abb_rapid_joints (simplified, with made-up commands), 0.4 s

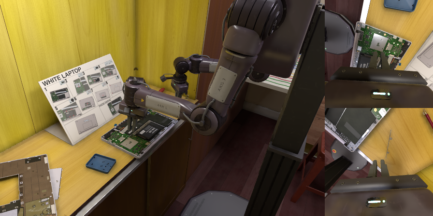R joints 0 2 -9 88 -31 -87 -10, 428 -137 826, 0 0 -100, 77 -64 0, 10. L joints 6 8 -2 85 -56 -82 -19, 470 200 847, 9 2 -100, 97 24 9, 9. Torso joints 872. Base. Camera -65 881 1501, 42 -73 -54, -85 -52 5
T_ROB_R: MoveAbsJ [-0.3,1.7,-9.3,88.1,-31.1,-87.1,-9.9], v10, fine, tool0;
T_ROB_R: g_MoveTo 10.1;
T_ROB_L: MoveAbsJ [6.2,7.5,-2.3,85.1,-55.6,-82.2,-18.8], v10, fine, tool0;
T_ROB_L: g_MoveTo 9.5;
Set_torso [871.8];
Set_base [0.0,0.0,0.0];

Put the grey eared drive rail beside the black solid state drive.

T_ROB_R: MoveAbsJ [15.1,-1.1,-13.3,69.3,-22.3,-83.8,-4.5], v300, fine, tool0;
T_ROB_L: MoveAbsJ [14.1,7.7,13.9,73.7,-64.2,-85.6,-27.5], v300, fine, tool0;
T_ROB_L: g_MoveTo 9.7;
Set_base [0.0,0.1,0.0];
